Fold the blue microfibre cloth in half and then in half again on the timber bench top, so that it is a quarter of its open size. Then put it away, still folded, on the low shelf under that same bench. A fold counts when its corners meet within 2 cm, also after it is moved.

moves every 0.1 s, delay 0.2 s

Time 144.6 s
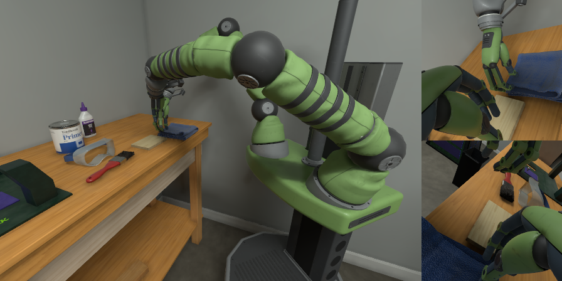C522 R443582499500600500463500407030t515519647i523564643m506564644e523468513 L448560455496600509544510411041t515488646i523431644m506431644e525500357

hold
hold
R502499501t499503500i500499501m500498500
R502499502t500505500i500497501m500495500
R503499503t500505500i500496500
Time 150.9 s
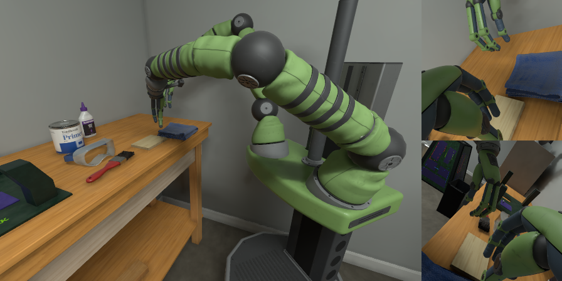C522 R447553505491597478464477410041t515513647i523568644m506569644e538463516 L448560455496600509544510411041t515488646i523431644m506431644e525500357

R490548471518500494500t500500499i500501500m500499500
R492544477515500495500t500498499
R495539483510500497500
R498532491506500498500
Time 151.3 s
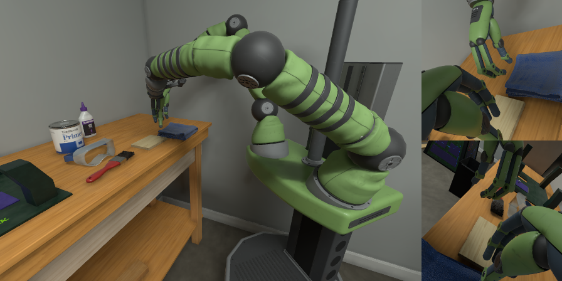C522 R443569497500600498463498407033t515518647i523564643m506566643e531465514 L448560455496600509544510411041t515488646i523431644m506431644e525500357

R500527496
R501522499
R501519500
R502512500
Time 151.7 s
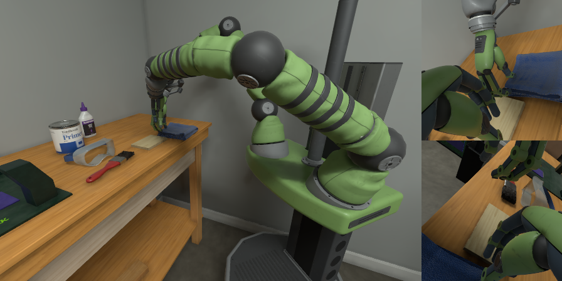C522 R442580494503600507463508408036t515516646i523567644m506566643e523467512 L448560455496600509544510411041t515488646i523431644m506431644e525500357

hold
R502501499t500498500
hold
hold
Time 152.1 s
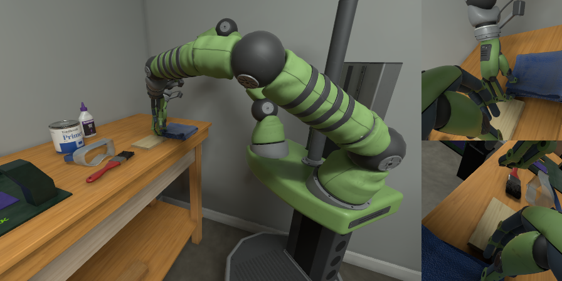C522 R442585494503600508463508408036t515516646i523567644m506566643e521469512 L448560455496600509544510411041t515488646i523431644m506431644e525500357

hold
R501498499t500505500i500496500m500496500
R500497498
R501496500t500505500i500495500m500496500
R502497501t500505500i500495500m500496500
R503498504t500505500i500495500m500496500
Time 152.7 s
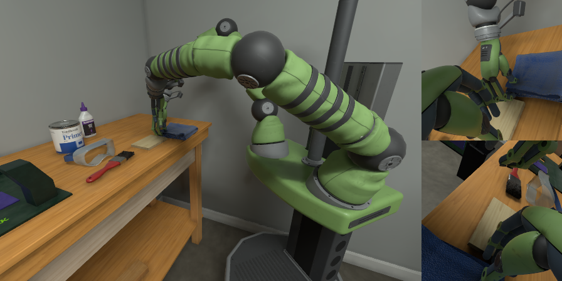C522 R442585494503600508463508408033t515517646i523565644m506564643e521469512 L448560455496600509544510411041t515488646i523431644m506431644e525500357

R504499505t500505500i500495500m500496500
R503499506t500505500i500495500m500496500
R504499505t500505500i500495500m500496500
R503499505t500505500i500495500m500496500
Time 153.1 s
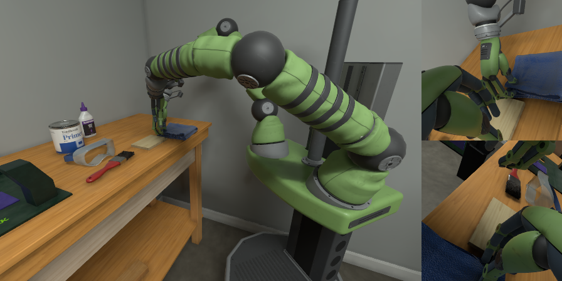C522 R442585494503600508463508408022t515522647i523559644m506559643e521469512 L448560455496600509544510411041t515488646i523431644m506431644e525500357

R503499505t500505499i500495500m500495500
Ri500495500m500495500
Rt500505499i500495500m500495500
Rt500505499i500495500m500495500
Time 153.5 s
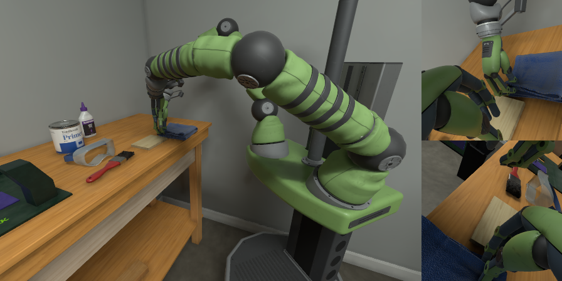C522 R443585496503600508463508408011t515528646i523553644m506554643e522468513 L448560455496600509544510411041t515488646i523431644m506431644e525500357

Rt500501500i500494500m500495500
Ri499493499m500494499
Ri499498499m500493499
Rt500501500m500493499
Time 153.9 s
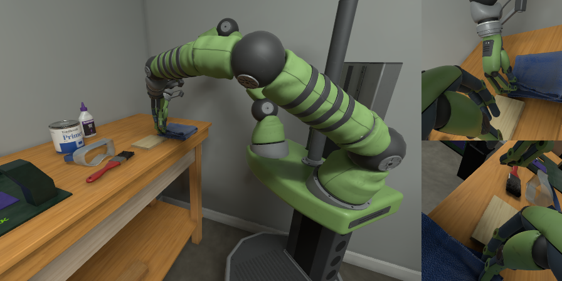C522 R443585497503600507463508408003t515531646i524548645m506550645e522468513 L448560455496600509544510411041t515488646i523431644m506431644e525500357

Rt500501500i499498499m500498499
Rt500506500i499494498m500497497
R502497497501500500500t501511500i498491497m499496497
R503494494502500500500t501514500i498490496m499494497
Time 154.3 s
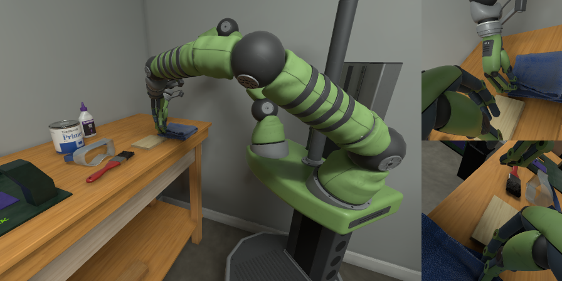C522 R443585497503600508463508408003t515529646i523546645m506547645e522468513 L448560455496600509544510411041t515488646i523431644m506431644e525500357

R503493490504500499500t501514499
R503494487506500498500
R503496489i497492496
R502498493504500499500
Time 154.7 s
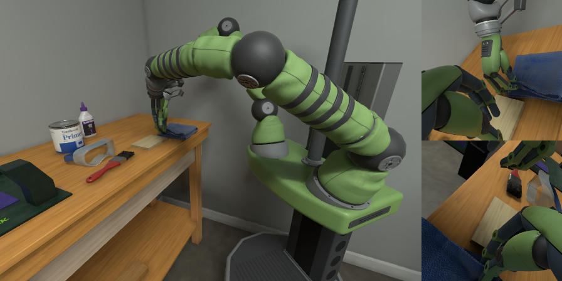C522 R443584496504600509463510408001t515529646i524544644m506546644e523468512 L448560455496600509544510411041t515488646i523431644m506431644e525500357

hold
hold
hold
hold
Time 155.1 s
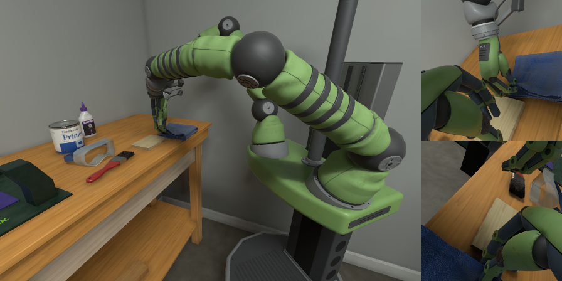C522 R444583494506599514463515408001t514529646i523544644m506546644e523467511 L448560455496600509544510411041t515488646i523431644m506431644e525500357

Rt501508500i499498497m500501498
Rt501494501i500514500m501514500
Rt500481500i500521500m500517499
Rt500478499i500524500m500521500
Rt500485499i500516500m500515500
hold
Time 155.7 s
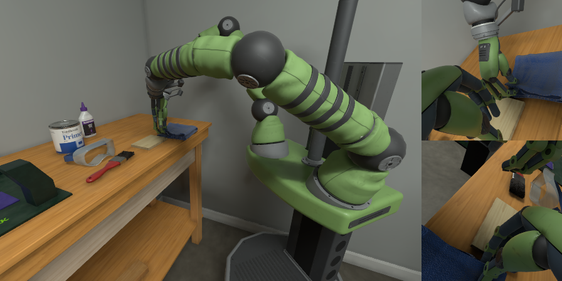C522 R444583493505599514463515408020t515523647i523557644m506558644e523467511 L448560455496600509544510411041t515488646i523431644m506431644e525500357

Rt500498500
hold
hold
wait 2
R501498499
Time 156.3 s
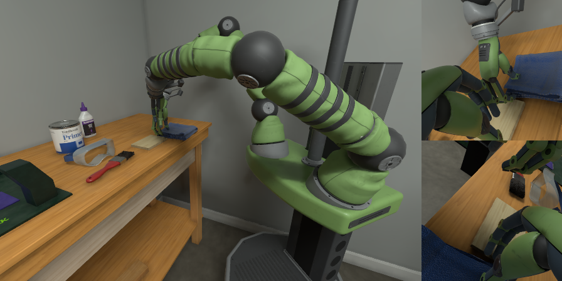C522 R444583493505599514463515408050t515508646i523573644m506573644e523467511 L448560455496600509544510411041t515488646i523431644m506431644e525500357

R501489498
R500478496
R501466497
R502460499499500500500
R505457507494500502500
R507457515488500504500
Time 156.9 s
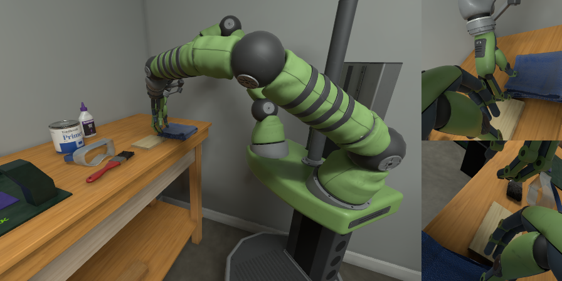C522 R443580493505599514463515408050t515508646i523573644m506573644e525466510 L448560455496600509544510411041t515488646i523431644m506431644e525500357

R511456525482500507500
R514455531479500508500
R514458532479500508500
R513463529482500507500
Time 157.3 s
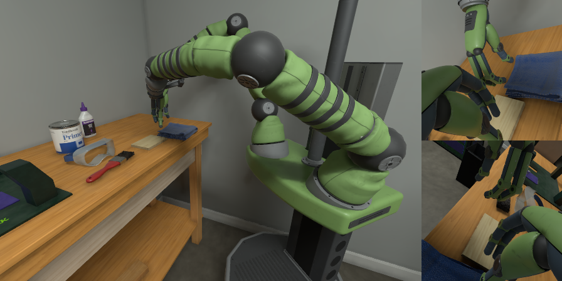C522 R445565496502600505463505407050t515508646i523573644m506573644e533463513 L448560455496600509544510411041t515488646i523431644m506431644e525500357

R509474520487500505500
R506485511
hold
hold
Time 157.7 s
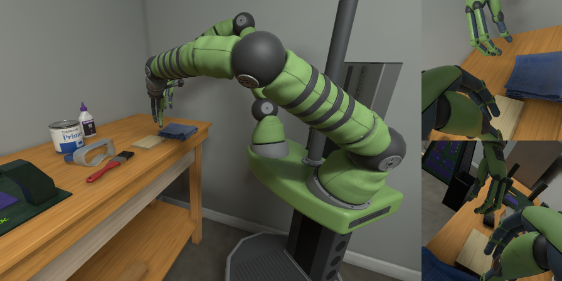C522 R448554503494599486463484408050t515508646i523573644m506573644e541462515 L448560455496600509544510411041t515488646i523431644m506431644e525500357

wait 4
R502500499
hold
hold
R502499500
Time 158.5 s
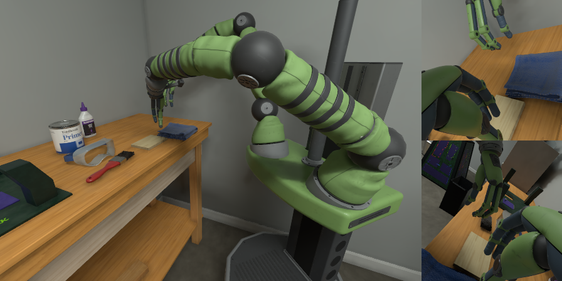C522 R449552505492598482463480409050t515508646i523573644m506573644e541462516 L448560455496600509544510411041t515488646i523431644m506431644e525500357

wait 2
R503490502500503500500 L502500510500495499500t500505499i500495500m500495499e499498510
R504481505500507500500 L502502521500489498500t500510499i500489500m500490500e501493522
R506466511499512501500 L502504533499482497500m500491500e503487538
R508456515499516501500 L502504540499479496500e506484548
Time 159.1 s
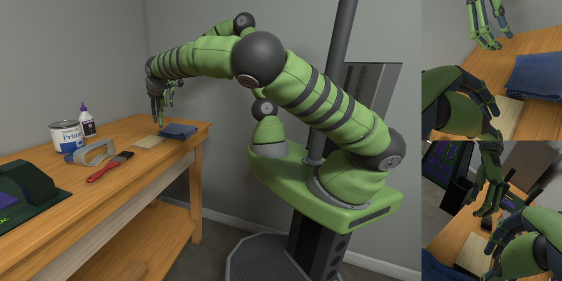C522 R449552505492598482463480409050t515508646i523573644m506573644e541462516 L448560455496600509544510411041t515488646i523431644m506431644e525500358

R509445519499520502500 L501505543499477496500
R510439520499523502500 L501505544499476496500
R510435521499525502500 L501505544499476497500
R511434521498525502500 L501505544499476497500
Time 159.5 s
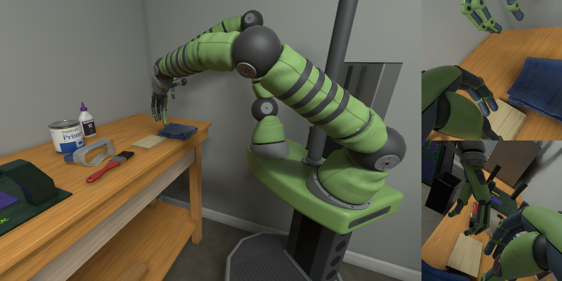C522 R451540509489598482450479416050t515508646i523573644m506573644e551460515 L449562466499600507562506422061t515497645i523421644m506421644e527496371

R511434521498525502500 L501505545499476497500
R511435521498525502500 L501505544499476496500
R511434521499525502500 L500505541499476496500
R511434521499525502500 L500507536499477496500
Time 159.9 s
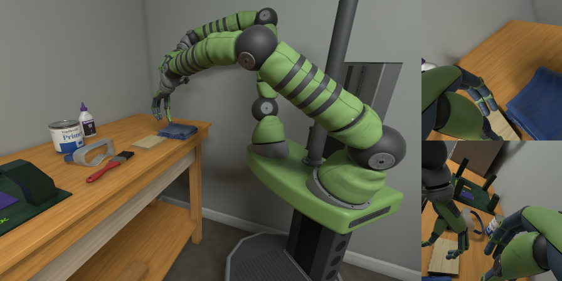C522 R453522515483597484432477430050t515508646i523573644m506573644e567458513 L449564479501600506578503438062t515497645i523420644m506421644e530494390

R511434521499525503500 L498509529499482496500
R511434521499525503500 L496512523499488496500
R511435521499524502500 L492517517498494495500
R510436520499524502500 L490520512498497494500
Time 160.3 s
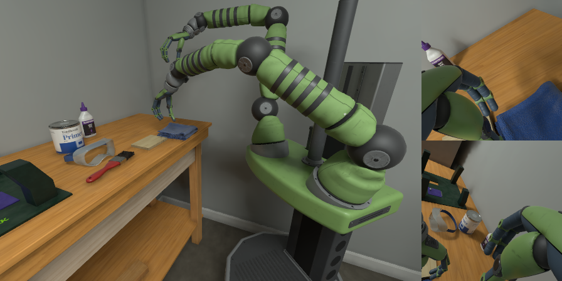C522 R456499523477597489415474455050t515508646i523573644m506573644e577457509 L449567493506600505593497462062t515497645i523420644m506421644e533499408

R509444517499521502500 L489522508498499494500
R508453514499518502500 L490520505498500495500
R506467509499512501500 L493513502
R505479506499508501500 L497507501
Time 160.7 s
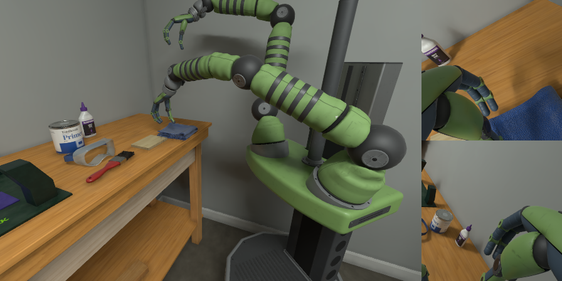C522 R459479531472596494406472479050t515508646i523573644m506573644e581456504 L446573498512599504594490468062t515498645i523420644m506421644e531511417

R504487504
R503490502500503500500 L501499499500500500500
R503493501
hold
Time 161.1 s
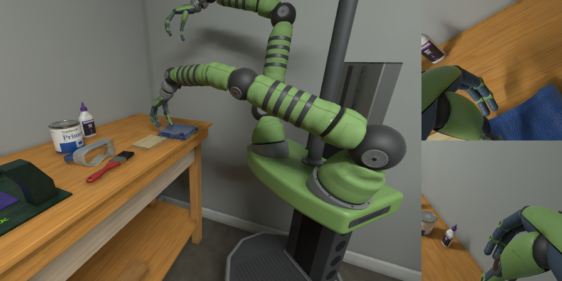C522 R460471533471596496405471490050t515508646i523573644m506573644e581456501 L445576499514599502594487468062t515498645i523420644m506421644e530518421

R502498500
L502499500
hold
hold
L500507500500500498500
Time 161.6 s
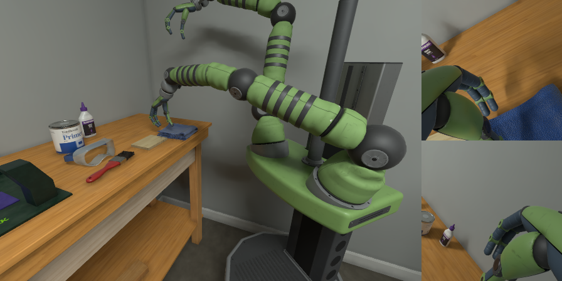C522 R460469534471596497405471491050t515508646i523573644m506573644e580456501 L444576498514599502594487468062t515498645i523420644m506421644e529519421

L498515500499500496500
L497521500
L499521500499500497500
L500517500
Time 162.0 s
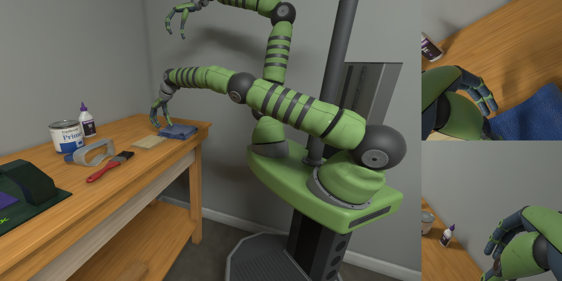C522 R460469534471596497405471491050t515508646i523573644m506573644e580456501 L444579499517599502593485468062t515498645i523420644m506421644e529522423

L501515499
L502515499
L502514499
L502510499
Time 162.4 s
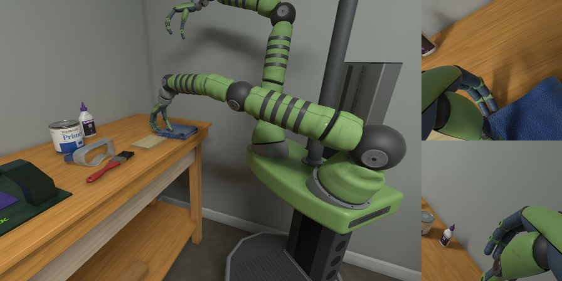C522 R460469534471596497405471491050t515508646i523573644m506573644e580456501 L443584499519598501593483468062t515498645i523420644m506421644e529529425

hold
hold
Lm500498501
hold
Lt501500500
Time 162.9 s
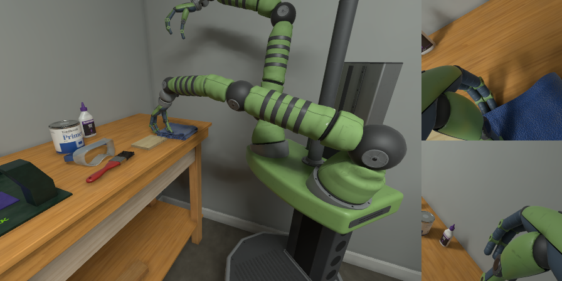C522 R460469534471596497405471491050t515508646i523573644m506573644e580456501 L443587499518598501593483468062t515498645i523421643m506422643e528528424

Lt500495501i500504501m500504501
hold
Li500505500m500504500
Lt500495501i500506500m500505500
Lm500505500
Li500505500
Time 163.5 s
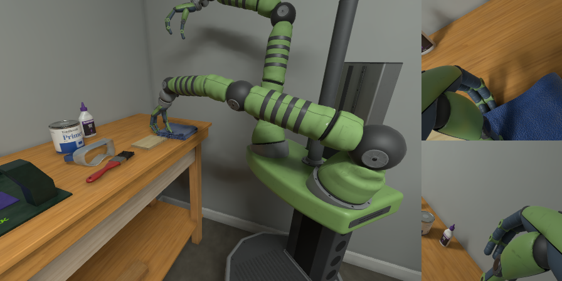C522 R460469534471596497405471491050t515508646i523573644m506573644e580456501 L443587499518598501593484468056t515497645i523425644m506426643e528528424

Lt500495500i500505500m500504500
Li500505500m500504500
Lt501500500i500505500m500504500
Lt500501500i500505500m500504500
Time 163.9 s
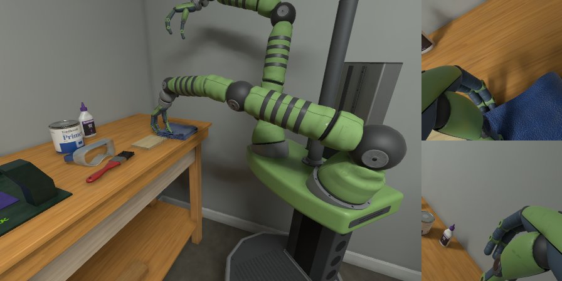C522 R460469534471596497405471491050t515508646i523573644m506573644e580456501 L444587499518598501593483468048t515495646i523432644m506432643e528529425

Li500505500m500504500
Li500505500m500504500
Li500505500m500504500
Li500505500m500505500
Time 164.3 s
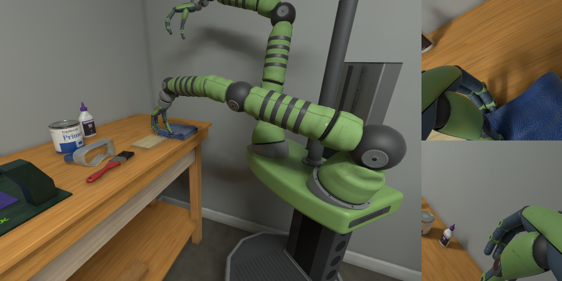C522 R460469534471596497405471491050t515508646i523573644m506573644e580456501 L443587499519598501593483468043t515496646i523437644m506436643e528529425

Li500505500m500505500
Li500506500m500505500
Li500506500m500505500
Li500506500m500505500
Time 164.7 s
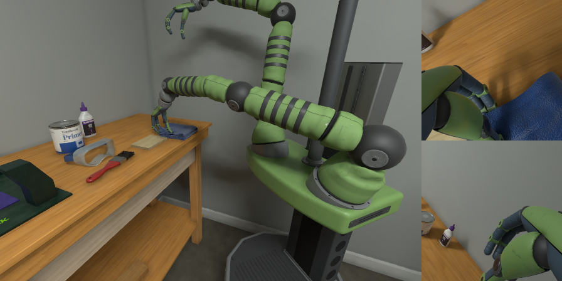C522 R460469534471596497405471491050t515508646i523573644m506573644e580456501 L444587499519598501593482468037t515496646i523444644m506443644e528529425

Li500506500m500505500
Li500506499m500505500
Li499507499m500505500
Li499506500m500505500
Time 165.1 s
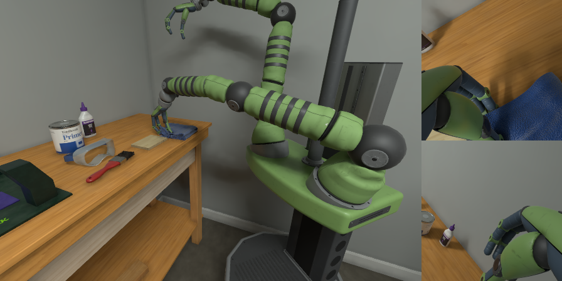C522 R460469534471596497405471491050t515508646i523573644m506573644e580456501 L444587499519598501593482468031t515496645i524451644m506448644e528529425

Li500505500m500505500
Lm500505500
Lm500501499
Lt500494501i498504498m500501499
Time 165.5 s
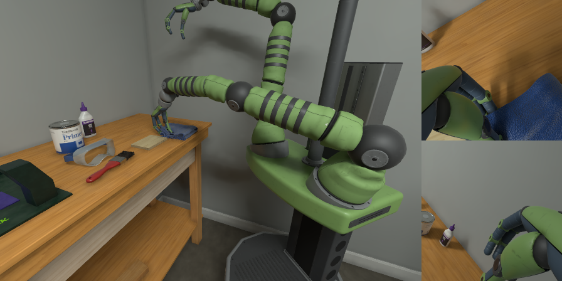C522 R460469534471596497405471491050t515508646i523573644m506573644e580456501 L443587499519598501593483468025t515496645i524457645m506455644e528529425

Lt500489502i497507497m500502498
Lt500486502i497508496m500504498
hold
hold
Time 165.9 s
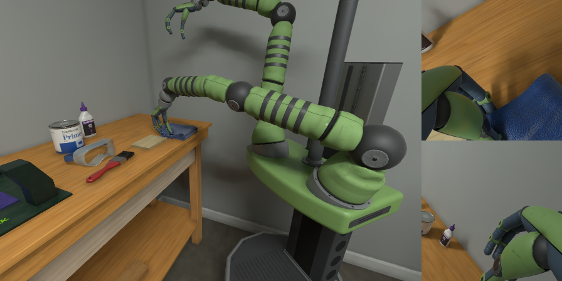C522 R460469534471596497405471491050t515508646i523573644m506573644e580456501 L444587499519598501593482468020t515494646i522461643m506457643e528529425

Lt501488502m500502500
hold
hold
hold
Lt500488501
hold
hold
Lt501488502m499502499
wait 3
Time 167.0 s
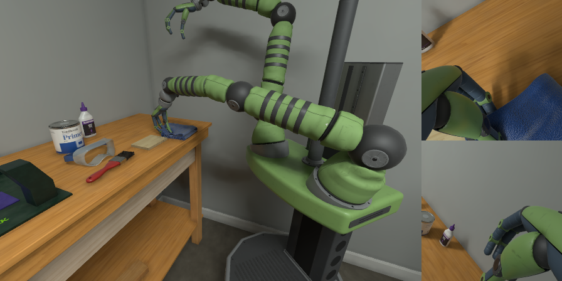C522 R460469534471596497405471491050t515508646i523573644m506573644e580456501 L444587499519598501593482468016t515492646i522462643m506459642e528529425

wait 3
L502497499
L505491498501500502500
L506485498501500503500
L507481497
L508479497t500489501
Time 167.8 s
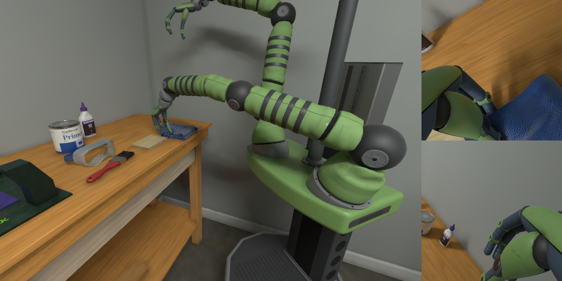C522 R460469534471596497405471491050t515508646i523573644m506573644e580456501 L444587499519598501593482468015t515491647i522462643m505460642e528528424

L508480497501500502500
L506485498
Lm500502499
hold
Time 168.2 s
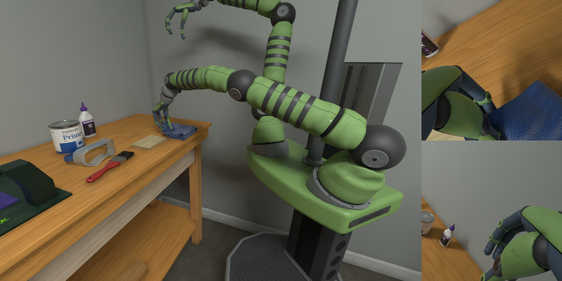C522 R460469534471596497405471491050t515508646i523573644m506573644e580456501 L446581498516599502593485468014t515489647i522461643m505460642e529519420

hold
hold
hold
hold
L502498500
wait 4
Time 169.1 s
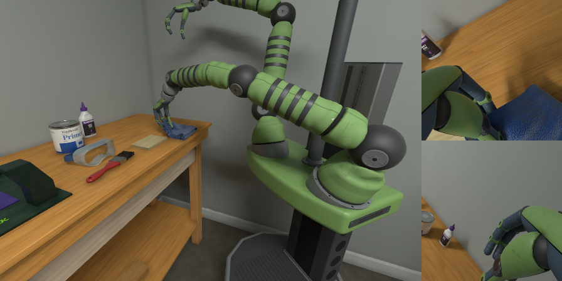C522 R460469534471596497405471491050t515508646i523573644m506573644e580456501 L446579498516599502594486468014t515489647i522461643m506460642e529516419

L505488498500500501500
L510476497500500503500
L514464495500500505500m500503499e510466487
L517459493500500506500e513460484
L518455491500499506500t500490501e516459483
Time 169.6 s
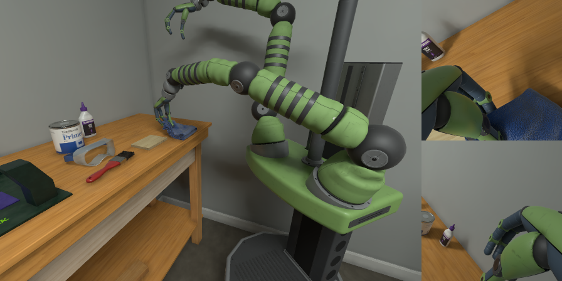C522 R460469534471596497405471491050t515508646i523573644m506573644e580456501 L448575498514599502594488468014t515489647i522461643m506460643e530513418

L519452489500497505500e520458484
L521448486500496505500e523457484
L523447483500495505500e526456482
L525451476500495505500e529454476
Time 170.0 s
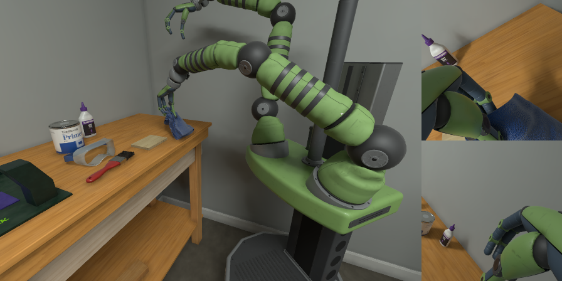C522 R460469534471596497405471491050t515508646i523573644m506573644e580456501 L452564495508600503595493469013t515489647i522461643m506460643e535500413

L528458467500494505500e532452470
L532471455500494504500e535451462
L535482446499494503500t501490501e538452457
L537491438499494502500e540456455
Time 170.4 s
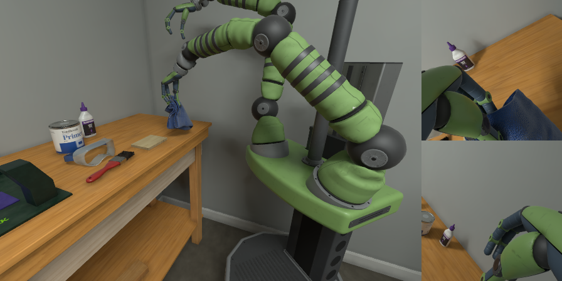C522 R460469534471596497405471491050t515508646i523573644m506573644e580456501 L458548489502600503597499474013t515489647i523461643m506460643e544485405

L538496436498494502500e542460455
L537498435498494502500
L537499436498495502500t501490501
L535499438498495501500
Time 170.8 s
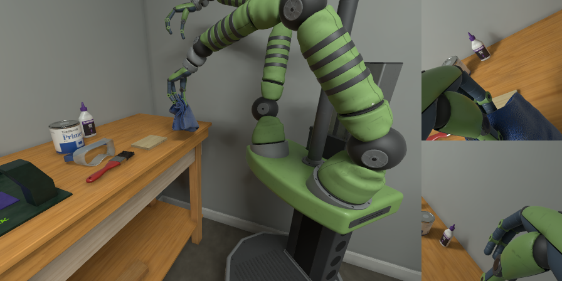C522 R460469534471596497405471491050t515508646i523573644m506573644e580456501 L470544468498600503598502481013t514488647i523461643m506460643e556470391

L533500444499495501500
L526500454499496501500
L520500466499497501500
L512499480
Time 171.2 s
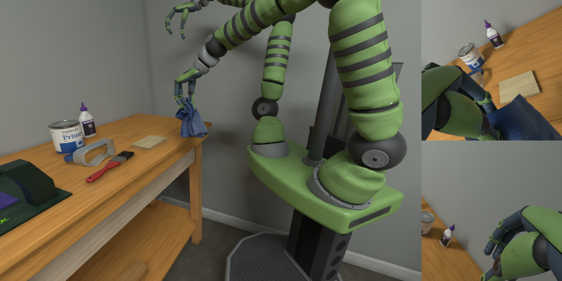C522 R460469534471596497405471491050t515508646i523573644m506573644e580456501 L480544449496600501599504487013t514488647i523461643m506460643e569461378

L507499490
hold
hold
hold
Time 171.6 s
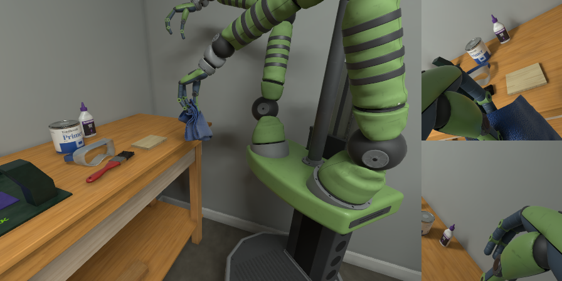C522 R460469534471596497405471491050t515508646i523573644m506573644e580456501 L483544442495600500599505488013t514488647i523461643m506460643e575458373

hold
L501500499
R501502499e501503499 L501502499e500504500
R501506499e501507499 L501506499e500508500
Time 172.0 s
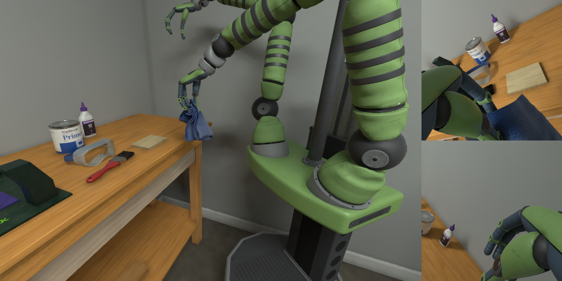C522 R460469534471596497405471491050t515508646i523573644m506573644e580456501 L483544442495600500599505488013t514488647i523461643m506460643e575458372

R501511499e501512499 L501511499e500513500
R502515499e501517499 L501515499e500517500
R502519499e501521499 L501519499e500521500
R502523499e501525499 L501523499e500525500
